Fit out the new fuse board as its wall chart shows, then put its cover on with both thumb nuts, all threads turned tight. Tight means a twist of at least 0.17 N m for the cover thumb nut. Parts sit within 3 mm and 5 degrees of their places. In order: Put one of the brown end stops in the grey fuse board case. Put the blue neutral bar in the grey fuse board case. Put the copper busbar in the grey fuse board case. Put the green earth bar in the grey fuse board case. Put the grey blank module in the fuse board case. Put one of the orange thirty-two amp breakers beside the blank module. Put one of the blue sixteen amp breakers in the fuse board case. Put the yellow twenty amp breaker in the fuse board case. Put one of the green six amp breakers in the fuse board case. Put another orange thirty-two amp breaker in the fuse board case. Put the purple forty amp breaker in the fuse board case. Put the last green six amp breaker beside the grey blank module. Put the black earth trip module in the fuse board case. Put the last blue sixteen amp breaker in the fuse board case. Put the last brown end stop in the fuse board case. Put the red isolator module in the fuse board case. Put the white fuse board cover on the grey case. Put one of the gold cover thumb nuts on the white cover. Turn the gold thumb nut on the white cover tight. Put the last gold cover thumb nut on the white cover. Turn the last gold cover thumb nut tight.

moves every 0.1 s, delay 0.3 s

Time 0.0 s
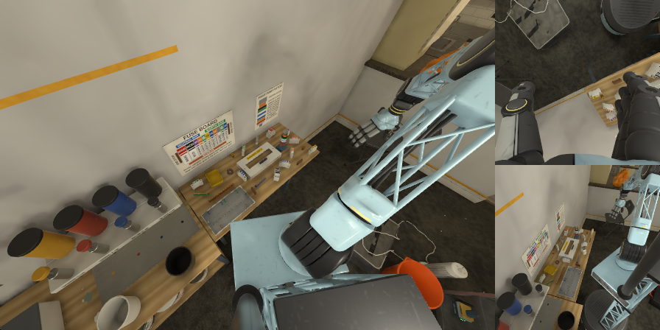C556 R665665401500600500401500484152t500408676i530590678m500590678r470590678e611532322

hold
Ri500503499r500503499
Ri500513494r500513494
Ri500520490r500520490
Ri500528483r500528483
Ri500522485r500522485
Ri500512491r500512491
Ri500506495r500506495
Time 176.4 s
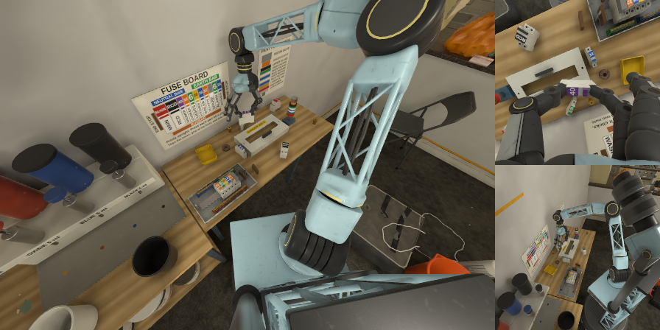C556 R497631410506598480406498465037t500470675i530595676m500530678r470598676e571529345

R487500479500485501500
R475500458500470501500
R468499445500462500500
R469499445500462500500e491492492
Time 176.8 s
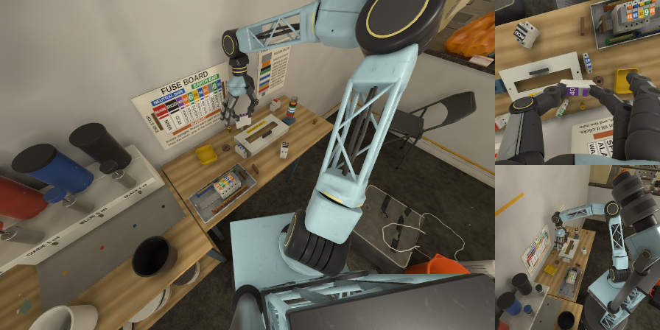C557 R495631407507598480409498458037t500470675i530595676m500530678r470598676e570529345

R472499445500462500500e493493494
R473499444500462500500
R474499443499463500500
R476500442499463500500
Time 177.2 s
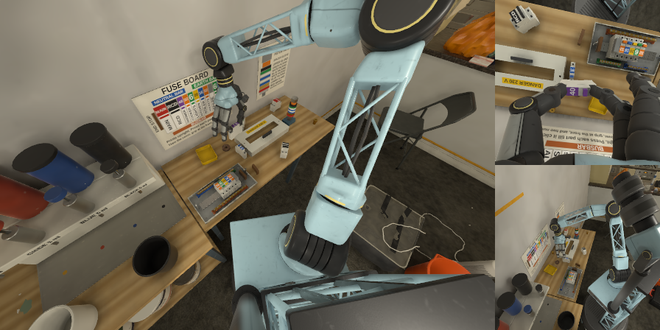C556 R484631388515598486439498421037t500470675i530595676m500530678r470597676e567525341

R478499442499463500500e493497497
R479499440499463500500e493499499
R481500441499464500500e492500501
R482501441499464500500e490501504
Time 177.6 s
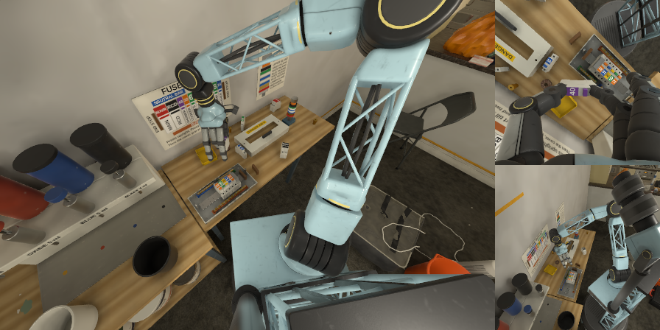C557 R474631364521598496489499401037t500470675i530595676m500530678r470597676e563523338

R484509445499467501500e486503508
R487520453499472501500e482506511
R493531469499482500500e480508514
R497538485499492500500e479510515
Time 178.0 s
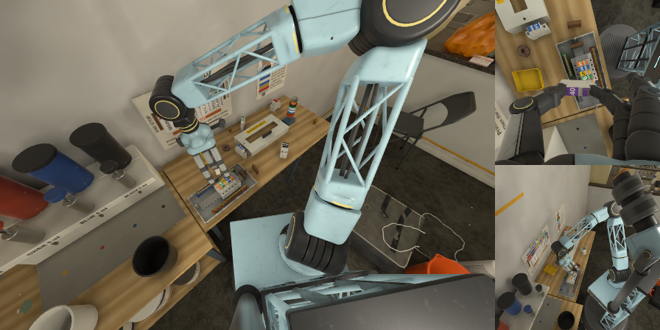C556 R465631340521598508541498409037t500470675i530595676m500530678r470597676e559522338

R499541496e481510515
R500541500499500501500e481511515
R500540500e481513516
R500538500e480513515
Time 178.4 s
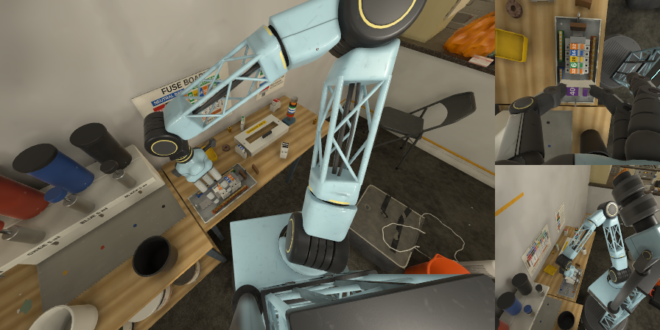C556 R462643326518597513565498424037t500470675i530595676m500530678r470597676e550524342

R500531500e484511512
R500520500e489508508
R501510500e495505504
R500505500
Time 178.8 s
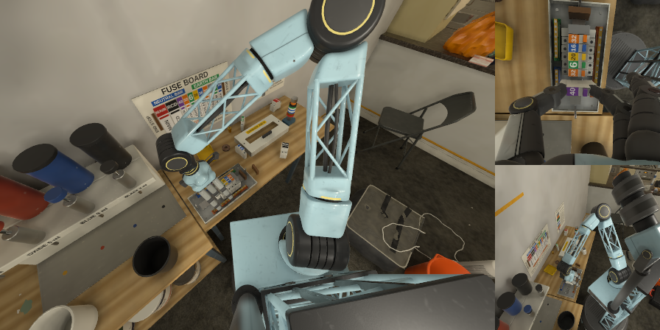C556 R462660326518598512565498424037t500470675i530595676m500530678r470597676e541529348

hold
R500500500
hold
hold
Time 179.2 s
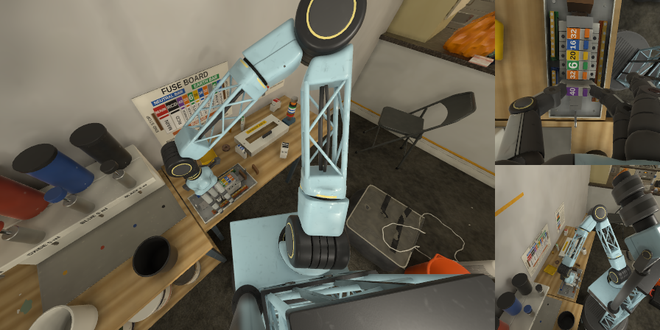C556 R462666326517598512565498424037t500470675i530595676m500530678r470597676e538532351

hold
R504501504499500499500
R506503507
R505504506
R502503502499500500500
